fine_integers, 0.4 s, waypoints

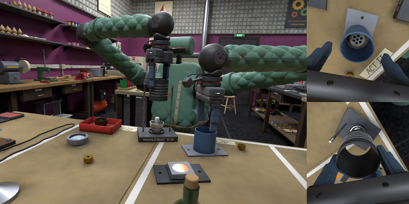R 651 145 218, 0 0 -100, -98 18 0, 72. L 675 339 104, 0 0 -100, -82 -57 0, 96. Base. Camera 1277 449 280, -87 -45 -19, -47 88 4
65107,14515,21827,20122,-24096,37,7152,67478,33872,10354,27829,-14514,-16,9589,0,0,0

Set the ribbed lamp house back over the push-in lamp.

65048,14579,12764,20131,-24088,34,6166,67522,33920,10251,27839,-14487,7,9589,2,-1,-2
